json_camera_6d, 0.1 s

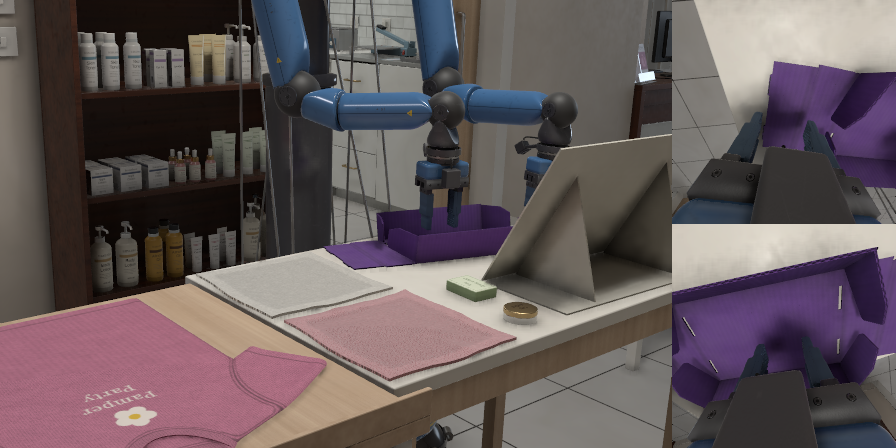R 208 -5 1720, -2 96 26, -92 8 -38, 50. L 442 -18 1816, -8 97 23, -92 2 -40, 60. Base. Camera 1272, 2 -97 -26
{"right": {"position": [0.208, -0.005, 1.720], "rotation": [0.384, 0.252, -0.888, -0.923, 0.084, -0.376], "gripper": 0.050}, "left": {"position": [0.442, -0.018, 1.816], "rotation": [0.390, 0.246, -0.887, -0.917, 0.018, -0.398], "gripper": 0.060}, "base": [0.000, 0.000, 0.000]}

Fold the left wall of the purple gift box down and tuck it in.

{"right": {"position": [0.216, 0.012, 1.727], "rotation": [0.385, 0.251, -0.888, -0.923, 0.087, -0.375], "gripper": 0.050}, "left": {"position": [0.443, -0.005, 1.820], "rotation": [0.390, 0.245, -0.887, -0.917, 0.019, -0.398], "gripper": 0.060}, "base": [0.000, 0.000, 0.000]}
